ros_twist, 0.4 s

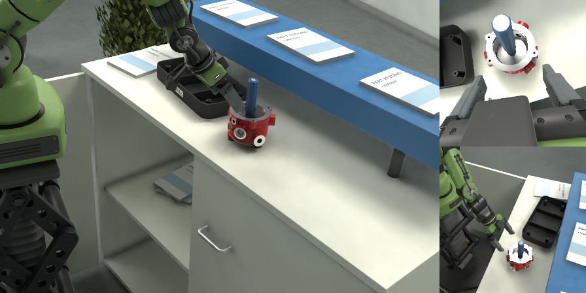R 519 -82 1041, 58 6 -81, 9 -100 0, 94. Camera -55 -1158 1663, 39 75 -53, 90 -43 6

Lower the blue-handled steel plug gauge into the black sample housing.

twist: {linear: {x: 0.107, y: 0.009, z: -0.016}, angular: {x: 0.00, y: 0.00, z: 0.00}}
gripper: {position: 0.059}
